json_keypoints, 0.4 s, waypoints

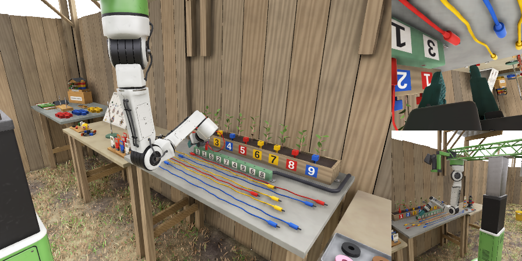R 763 153 71, 28 74 -62, -94 35 -1, 35. Base. Camera -93 -712 538, 68 67 -30, 70 -72 -2
{"arm": {"points": [729.3, 64.4, 145.3, 788.5, 143.1, 71.4, 737.2, 162.1, 70.9]}, "base": [0.0, 0.0, 0.000]}

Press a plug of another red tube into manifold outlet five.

{"arm": {"points": [732.0, 69.0, 137.6, 783.4, 151.5, 64.5, 746.1, 164.1, 63.2]}, "base": [0.1, -0.1, 0.000]}
